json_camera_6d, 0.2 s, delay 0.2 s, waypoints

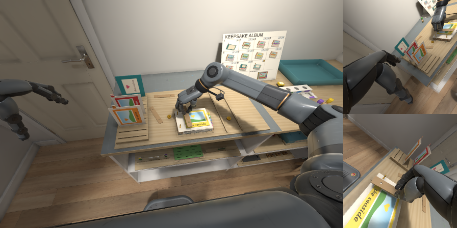R 69 -13 621, 0 62 78, -99 9 -8, 6, tips 16 35 124, 24 54 125, 6 60 125, -13 42 56. L -336 4 335, -1 62 79, -21 77 -60, 96, tips 17 13 122, 29 -106 123, 6 -107 125, -18 -107 121. Base. Head -8 52. Camera 573, 0 -62 -79
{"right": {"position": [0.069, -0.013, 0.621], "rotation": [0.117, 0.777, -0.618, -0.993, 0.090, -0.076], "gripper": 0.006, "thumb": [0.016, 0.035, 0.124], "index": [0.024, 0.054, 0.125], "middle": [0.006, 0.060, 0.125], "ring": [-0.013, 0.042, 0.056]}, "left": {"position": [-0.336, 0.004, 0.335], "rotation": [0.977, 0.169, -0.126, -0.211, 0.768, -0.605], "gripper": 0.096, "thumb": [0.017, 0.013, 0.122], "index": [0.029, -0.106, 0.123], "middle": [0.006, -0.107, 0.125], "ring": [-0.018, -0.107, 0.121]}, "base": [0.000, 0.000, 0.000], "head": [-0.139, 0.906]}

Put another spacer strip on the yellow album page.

{"right": {"position": [0.051, -0.010, 0.621], "rotation": [0.121, 0.779, -0.616, -0.993, 0.097, -0.073], "gripper": 0.000, "thumb": [0.018, 0.046, 0.120], "index": [0.024, 0.048, 0.122], "middle": [0.006, 0.056, 0.123], "ring": [-0.013, 0.042, 0.056]}, "left": {"position": [-0.336, 0.004, 0.335], "rotation": [0.977, 0.169, -0.126, -0.211, 0.768, -0.604], "gripper": 0.096, "thumb": [0.017, 0.013, 0.122], "index": [0.029, -0.106, 0.123], "middle": [0.006, -0.107, 0.125], "ring": [-0.018, -0.107, 0.121]}, "base": [0.000, 0.000, 0.000], "head": [-0.139, 0.906]}
